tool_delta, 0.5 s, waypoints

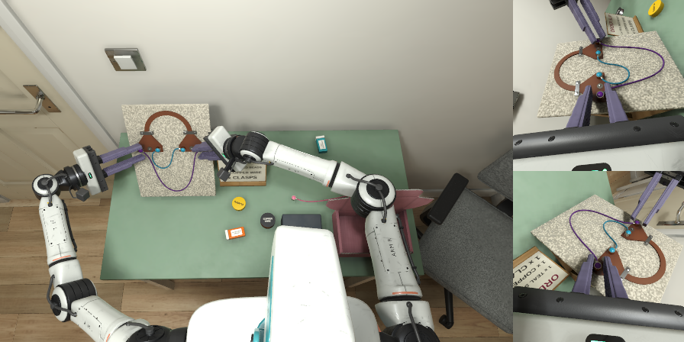R -168 993 471, -64 71 29, -55 -69 47, 20. L -351 991 467, 77 32 55, 7 82 -57, 25. Base. Camera 1165, 0 92 38, 100 0 0

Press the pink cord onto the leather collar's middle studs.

R507499491501500501505 L509502495500500499500 B500500500
